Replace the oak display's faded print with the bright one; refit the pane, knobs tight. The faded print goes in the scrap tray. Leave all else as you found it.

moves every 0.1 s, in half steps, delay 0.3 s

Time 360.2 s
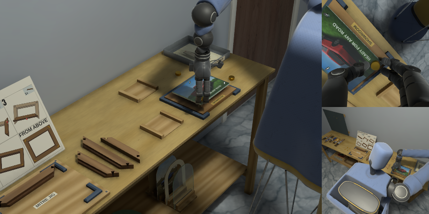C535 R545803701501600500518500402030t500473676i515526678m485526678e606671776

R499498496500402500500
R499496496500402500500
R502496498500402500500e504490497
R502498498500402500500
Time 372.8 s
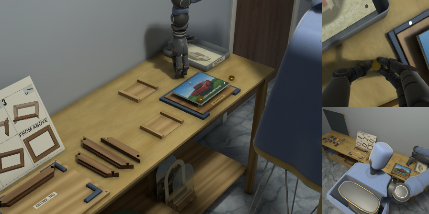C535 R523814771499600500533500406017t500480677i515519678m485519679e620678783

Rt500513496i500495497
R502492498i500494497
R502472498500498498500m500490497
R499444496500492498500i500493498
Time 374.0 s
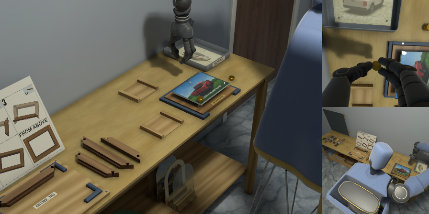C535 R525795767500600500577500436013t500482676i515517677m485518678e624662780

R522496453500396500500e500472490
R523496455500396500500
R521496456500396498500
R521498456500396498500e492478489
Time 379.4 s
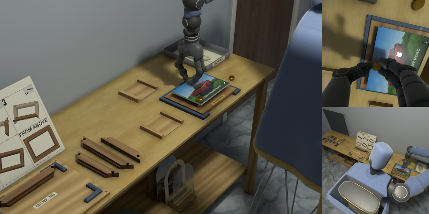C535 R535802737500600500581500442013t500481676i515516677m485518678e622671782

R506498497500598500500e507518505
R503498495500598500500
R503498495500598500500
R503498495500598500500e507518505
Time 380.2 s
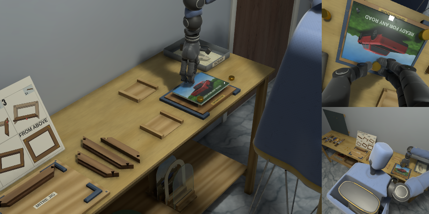C535 R536802737500600500453500412013t500481676i515516677m485518678e625679784

R501498494500598500500
R501498492500598500500e503520504
R501498492500598498500e498518502
R499498492500598500500e500516502
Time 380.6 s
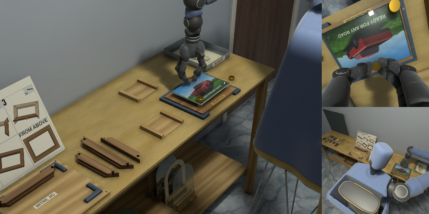C535 R536802737500600500407500464013t500481676i515516677m485518678e626682785

R499500494500598500500e505516503
R499498494500588500500
R499498494500554500500
R499498496500520500500
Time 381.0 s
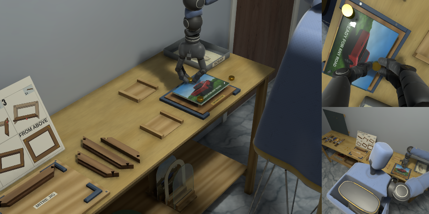C535 R536803736500600500406500534013t500482676i515516677m485518678e626686786

hold
hold
R501498496500496500500t500509497i500494498m500490497e502490500
R499498496500494500500t500503499i500498499m500497499e495482497
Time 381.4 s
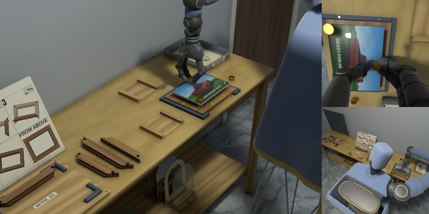C535 R536803736500600499422500563013t500482676i515516677m485518678e627688786

R499498496500492500500t500499500i500501500m500501500e493480495
R499498496500486500500t500498500i500502500m500502500e500480498
R500498498500454500500t500497500i500503500m500503500
R500498498500422500500t500496500i500505500m500504500e500484498
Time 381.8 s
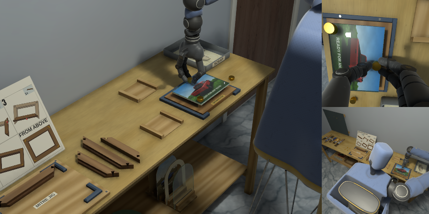C535 R536802736500600500421500561014t500481676i515517677m485518678e626685785

R500498498500404500500t500494500i500506500m500506500
R502496498500400500500
R500496498500400500500i500504501m500502500e497484496
R500496498500400500500
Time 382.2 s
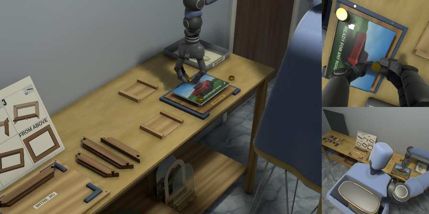C535 R536803736500600499403500526022t500477676i515521677m485523678e625681785

R500496498502400498500
R500496498502402500500e493484495
R500496498500402500500
R502496498500400500500e497486496
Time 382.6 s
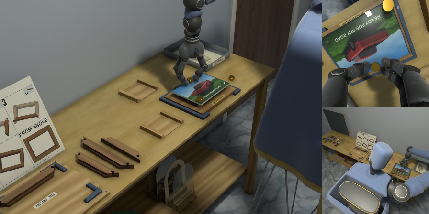C535 R536803736500600499407500463030t500473676i515525678m485526678e624677784

R502498498500400500500
R500496498500402500500e497480494
R500496498500406500500e500496498
R500496498502408500500
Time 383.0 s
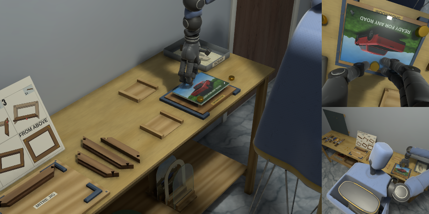C535 R536802736500600500463500407030t500473676i515525678m485526678e623674783

R502498498502406500500
R500498498500402500500
R500496498500400500500e497482494
R500496498500400500500
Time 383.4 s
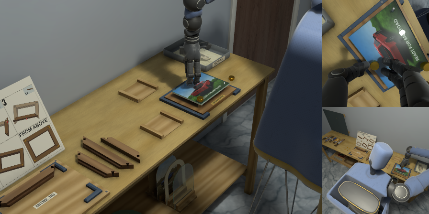C535 R536802736500600500522500403030t500473676i515525678m485526678e622671782

R500496498502400500500
R500498498502402500500e495484495
R500496498500400500500
R500496498500400500500
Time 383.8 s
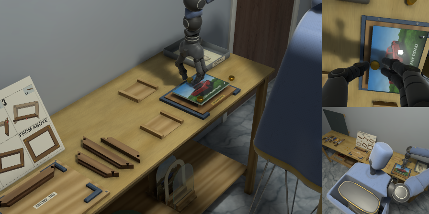C535 R536802736500600500586500449030t500473676i515525678m485526678e621667781

R502498498500400500500e497482492
R502498498500402500500
R500496498500402500500
R500496498500400500500e495482493
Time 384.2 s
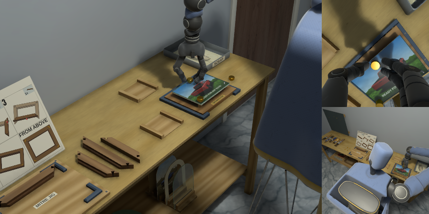C535 R535802736499600500598500519030t500473676i515525678m485526678e620664780

R500496498502400500500
R500496498502400500500
R500498498500402500500e494480491
R500496500500406500500
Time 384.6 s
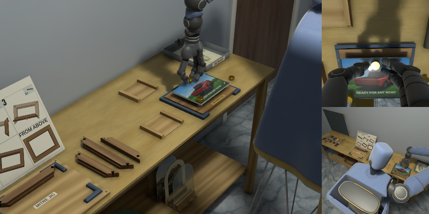C535 R536802736499600500568501573030t500473676i515525678m485526678e619659778

R500494498500436500500
hold
R502498498500496500500
hold
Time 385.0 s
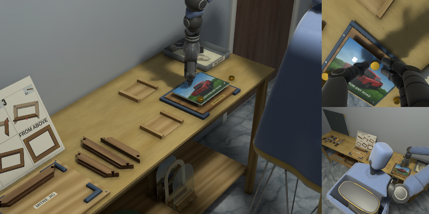C535 R535802737499600500497500600030t500473676i515525678m485526678e617654775

Rt500503500i500496500m500496500
Rt500505500i500494500m500494500e503512506
R499498496500502500500e504522509
Rt500505500i500494500m500494500e508528513
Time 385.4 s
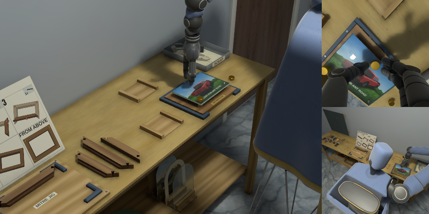C535 R536802737499600500492500600030t500473676i515525678m485526678e617653775

R500498498500502500500t500499500i500494500m500494500e508530513
R500496500500504500500i500494500m500494500e508520509
Ri500494500m500494500e503510504
R502498498502502500500t500502499i500499499m500499499
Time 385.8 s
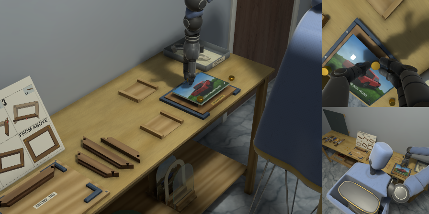C535 R536802736499600499493501600019t500477677i515519678m485519678e618656776

R501498496502502500500t500508498i500496498m500497498
Rt500514495i500492496m500493496
R500498498500502500500t500514495i500490496m500490496
R500496498500504500500i500489496
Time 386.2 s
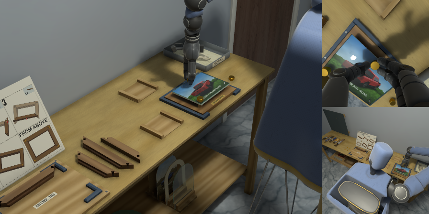C535 R536802737499600500495500600017t500476677i515515679m485515678e619658777

R500496498500508500500
R500496498500538500500t500514495i500489496m500490497
R500496498500574500500
R500496498500594500500t500515494m500490496
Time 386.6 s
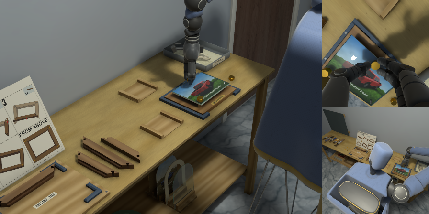C535 R535802736499600500498500600014t500478676i515514678m485514677e619658777

R502496498500600500500e506526509
R502498498500600500500
R500496498500600502500e510518508
R502496498500600502500
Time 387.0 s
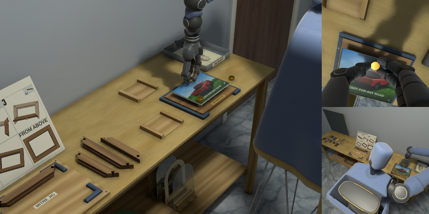C535 R535802737500600500540500592014t500478676i515514678m485514678e620662779

R501496496500600500500
R500498498500600500500
R500496498500598500500e501520504
R502496498500600500500
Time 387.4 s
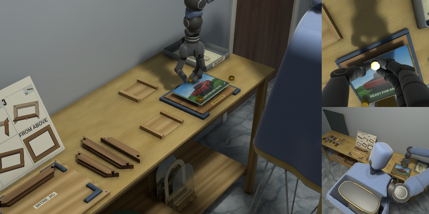C535 R535802736499600500594501533014t500478676i515514678m485514678e621666780

R501496496500598500500
R502496498500596500500e505516505
R502498498500592500500e498498498
R501496496502594500500
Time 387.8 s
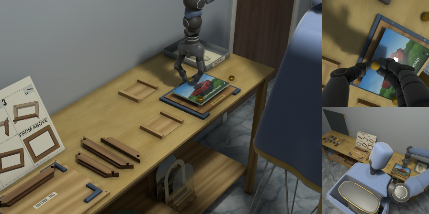C535 R535802737500600500596500471014t500478676i515514678m485514678e622670782

R501496496502598500500
R502498498500600500500e507520507
R502496498500600500500
R502496498500600500500
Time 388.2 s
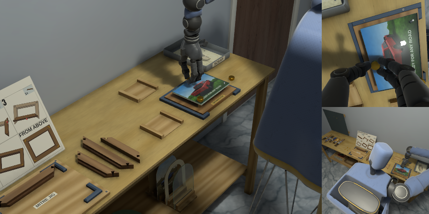C535 R535802737500600501548500412014t500478676i515514678m485514678e622671782

R501498496500600500500e507524507
R501496496500600500500
R501496496500600500500e505522505
R501498496500598500500
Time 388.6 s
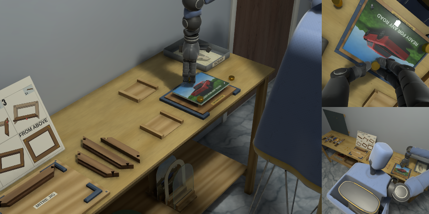C535 R535802737501600500486500401014t500478676i515514678m485514678e623676783

R501498496500598500500e507518505
R501496496500600500500
R501496496502600500500
R502498498502600500500e509520506
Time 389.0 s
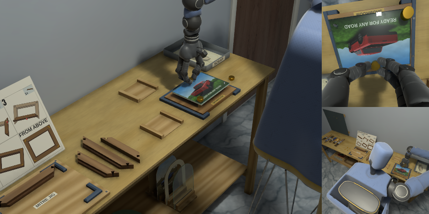C535 R535803737501600499424500435014t500478676i515514678m485514678e624680784

R499498496500600500500
R501496496500600500500e505518503
R502496498500596500500
R499498496500566500500t500514495i500488495
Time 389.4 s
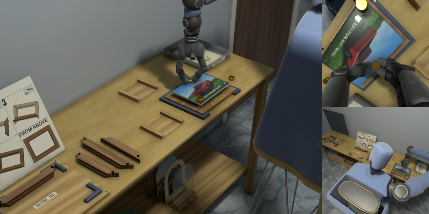C535 R535803737500600499401500510013t500478676i515514678m485515678e625683785

R499498496500530500500
hold
hold
R500496498500496500500t500512496i500490496m500491497e500486498
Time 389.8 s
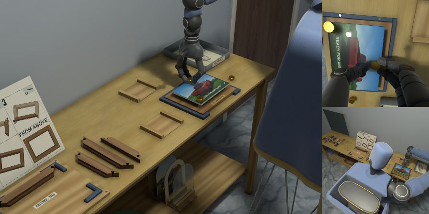C535 R535803737500600499422501562013t500479676i515514678m485515678e626686786

R502496498500494500500t500505499i500496499m500496499e495476495
R501496496500494500500t500499500i500501500m500501500e497476496
R502496498500486500500t500498500i500502500m500502500e495480495
R500498498500454500500t500497500i500503500m500503500
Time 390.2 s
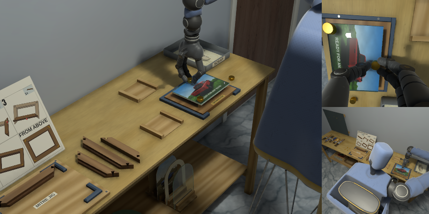C535 R535802737500600499421501562014t500478676i515514678m485514678e626685786

R500498498500420500500t500496500i500503500m500504500e500486498
R500498498500404500500t500495500i500509500m500509500
R499496496500402500500t500498500m500508500e493484495
R501498496500400500500i500506500
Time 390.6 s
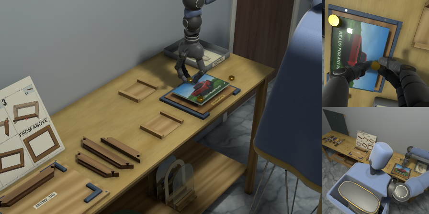C535 R535803737500600499409501542020t500475676i515518678m485518678e625680785

R500496498500400500500t500501500m500502500e497480496
R500496498500402500500
R500496498502400500500
R502498498502400500500e493488495
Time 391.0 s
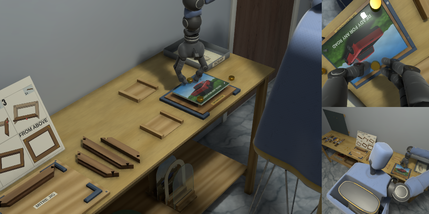C535 R535803736500600499402500480030t500472676i515525678m485525678e624677784

R502498498500404500500
R500496498500408500500
R502498498500408500500
R502498498500404500500
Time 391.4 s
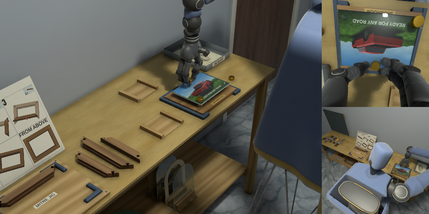C535 R535803737501600500447500415030t500473676i515526678m485526678e622673782

R499496496500402500500
R499496496502402500500
R499496496502400500500e493482493
R500498498500400500500
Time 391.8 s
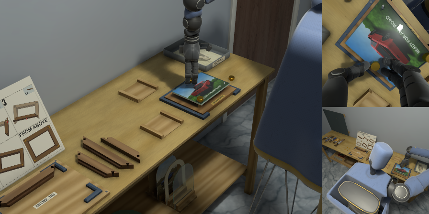C535 R536803737500600500504500400030t500473676i515526678m485526678e622671782

R500496498500400500500e497482494
R502496498500402500500
R502496498500402500500e497478492
R502498498500400500500
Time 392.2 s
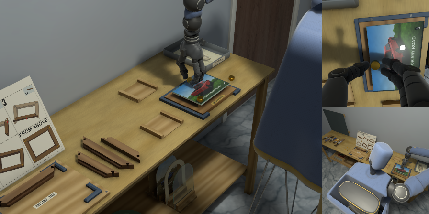C535 R535803736500600500575500434030t500473676i515526678m485526678e621667781

R500496498500400500500
R500496498502400500500e493484493
R500498498502402500500
R499498496500402500500e492480491
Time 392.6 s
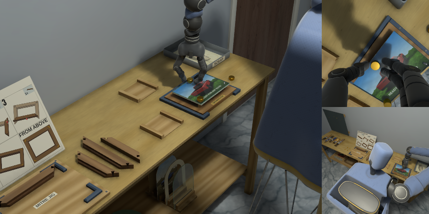C535 R535803737500600500600500491030t500473676i515526678m485526678e620662779

R502498498500400500500
R500496498500400500500
R502496498500400500500e492482489
R500496498500402500500
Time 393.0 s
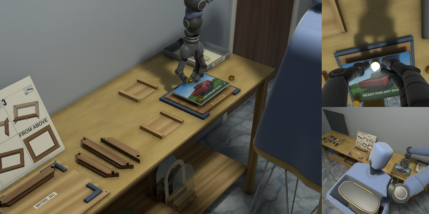C535 R535803736500600500581500559030t500473676i515526678m485526678e618658777

R500496498500406500500
R502498498500438500500
R500496498500474500500
R500496498
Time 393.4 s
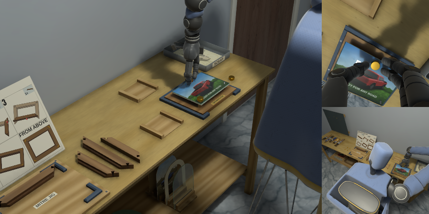C535 R535803736499600500513501599030t500473676i515526678m485526678e616653775

hold
Rt500503500i500496500m500497500
Rt500505500i500494500m500495500
R500498498502502500500m500495500e503516508
R500498498502504500500t500505500i500494499m500495500
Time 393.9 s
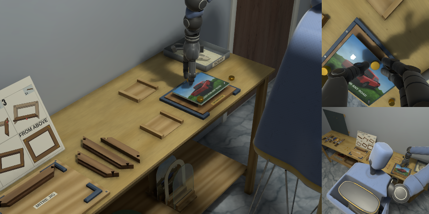C535 R535802737499600499493501600030t500473676i515526678m485526678e616651774

R502498498t500499500i500494500m500495500
R502498498500502500500i500494500m500495500
R502498498500502500500i500495500m500495500
R500498498500502500500i500498500m500495500
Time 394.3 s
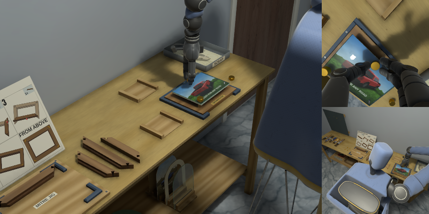C535 R535802736499600500494500600022t500477677i515521678m485521678e616653775

R499498496500502500500m500495500
R501498496500502500500t500505498i500495498m500497498
R501498496500504500500t500511497i500491497m500493497
Rt500515495i500487495m500489495
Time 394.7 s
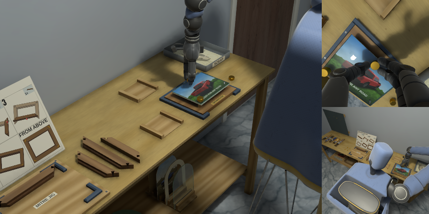C535 R535802737499600500496500600018t500475677i515515679m485516678e617653775

R499496496500506500500t500511496i500490496m500492496
R500496498500538500500t500509497m500493497
R500496498500574500500
R500496498500594500500t500510496m500492497e508526513
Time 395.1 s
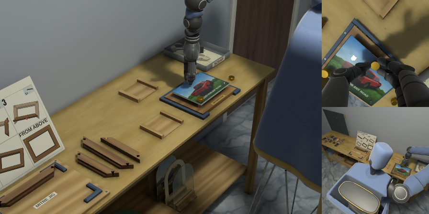C535 R536803737499600500498500600014t500478676i515514678m485514678e617653775

R499496496500600500500t500512496i500489496m500491497
R499496496500600500500t500514495i500488495m500490496e508524511
R500496498500600500500
R500496498502600502500
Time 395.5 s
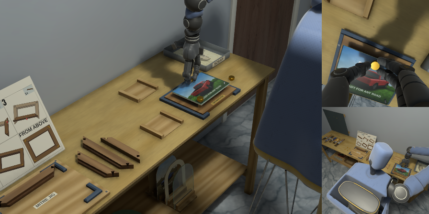C535 R536803737500600500541500591014t500477676i515514678m485514677e618657777

R500496498502600500500e506524509
R500498498500598500500
R500496498500598500500e508522509
R502496498500600502500
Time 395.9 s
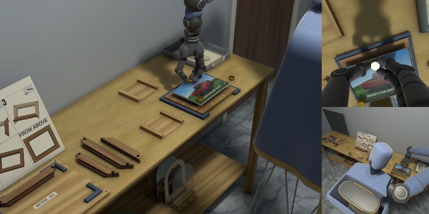C535 R535803737500600500591500541014t500478676i515514678m485514678e620662779

R502498498500600500500e508520509
R500496498500600500500
R500496498500600500500
R502498498500600500500e505524507
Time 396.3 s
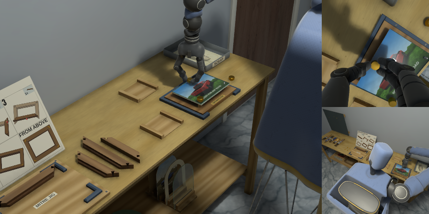C535 R535803736500600500596500471014t500478676i515514678m485514677e621666780

R502498498500598500500
R502496498502598500500
R502496498502600500500e505520505
R502498498500600500500
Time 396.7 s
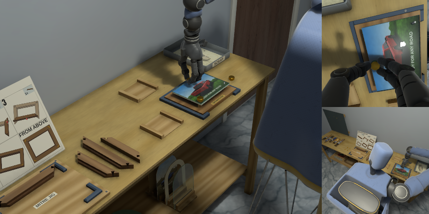C535 R535803737500600500552500415013t500478676i515514678m485514677e622670782

R502496498500600500500
R502496498500600500500e507520507
R501498496500600500500
R501498496500598500500e509518506
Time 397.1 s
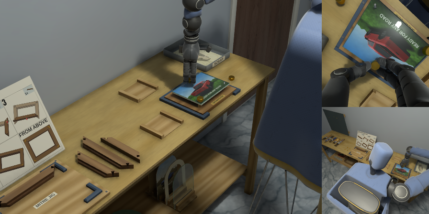C535 R535803737500600500483500402013t500478676i515514678m485514677e623674783

R502498498500598500500
R501498496500600500500
R501498496500600500500e507518505
R501496496500600500500
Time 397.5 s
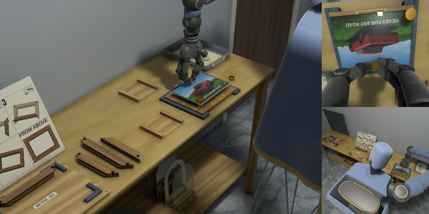C535 R535803737500600499422500438013t500478676i515514678m485514677e624678784

R501498496500600500500
R501498496500598500500e507520505
R501498496500592500500
R501498496500558500500
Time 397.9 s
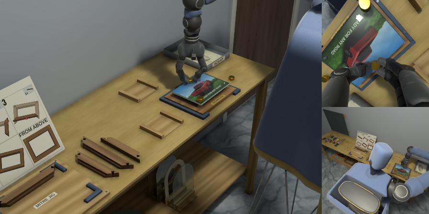C535 R535803737500600499400500505013t500478676i515514678m485514677e625682785

R501496496500522500500
hold
hold
Rt500510496i500490496m500493498e495490497
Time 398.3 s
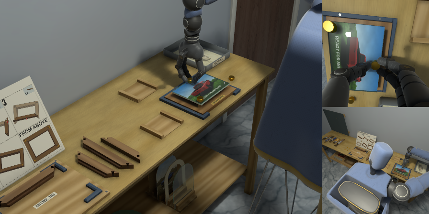C535 R535803737500600499420500560013t500478676i515514678m485514677e626685786

R501498496500496500500t500503499i500497499m500498499e491480494
R501498496500492500500t500499500i500501500m500501500e495470495
R501496496500484500500t500498500i500502500m500502500e495478495
R502498498500452500500t500497500i500503500m500503500e495484495
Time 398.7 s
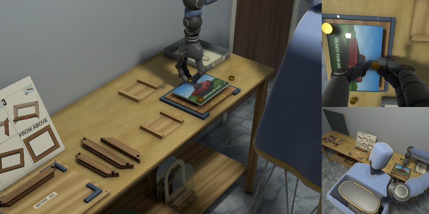C535 R535803737500600499422500563014t500478676i515514678m485514678e626685786

R500498498500420500500t500496500i500503500m500504500
R499498496500404500500t500496500i500509499m500509499
R500496498502402500500t500499500i500508499m500508500e493484495
R500496498502400500500i500505500m500505500
